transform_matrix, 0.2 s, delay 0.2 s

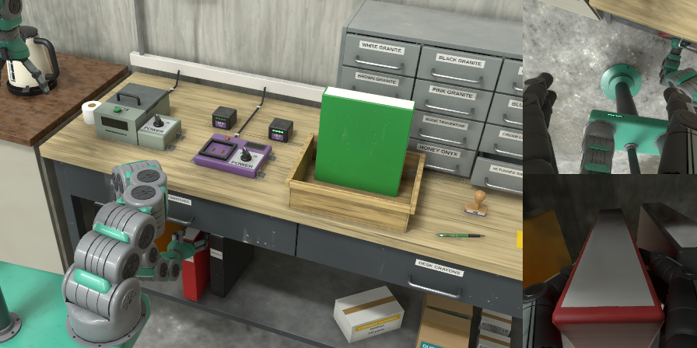R 690 -184 271, 98 -7 -17, -7 -100 0, 51, tips 0 -33 145, 12 35 147, -12 35 147. L 493 233 879, 0 1 -100, 13 -99 -1, 126, tips 0 75 145, 12 -74 147, -12 -74 147. Camera -753 -781 1648, 79 20 -58, 26 -97 2
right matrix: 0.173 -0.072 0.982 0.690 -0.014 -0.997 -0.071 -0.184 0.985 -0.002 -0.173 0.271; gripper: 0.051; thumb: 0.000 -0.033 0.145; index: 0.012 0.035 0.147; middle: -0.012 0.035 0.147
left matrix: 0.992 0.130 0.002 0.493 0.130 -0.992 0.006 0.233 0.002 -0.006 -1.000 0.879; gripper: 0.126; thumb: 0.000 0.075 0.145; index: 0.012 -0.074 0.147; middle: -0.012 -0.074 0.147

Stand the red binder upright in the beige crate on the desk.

right matrix: 0.173 -0.071 0.982 0.682 -0.015 -0.997 -0.069 -0.183 0.985 -0.002 -0.174 0.274; gripper: 0.035; thumb: 0.000 -0.001 0.133; index: 0.012 0.007 0.139; middle: -0.012 0.007 0.139
